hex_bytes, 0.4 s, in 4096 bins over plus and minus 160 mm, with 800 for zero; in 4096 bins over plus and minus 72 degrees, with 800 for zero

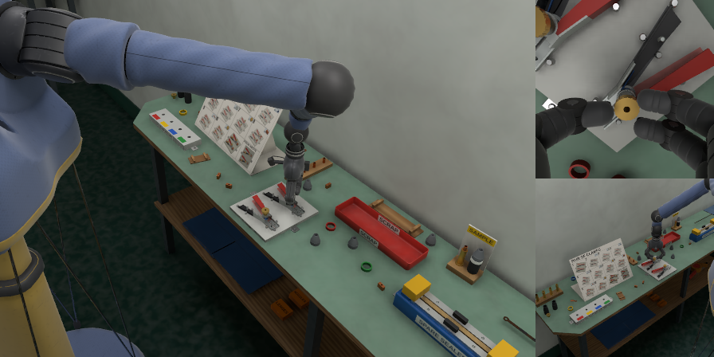R 109 1109 1283, 0 100 -1, 18 0 98, 20, tips 0 -22 159, 15 21 161, -15 20 160. Base. Camera 1163, 2 63 78, 100 -2 0

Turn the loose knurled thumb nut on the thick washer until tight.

8008117F97FE7FF35FDEB800800800800800800800800800800800800
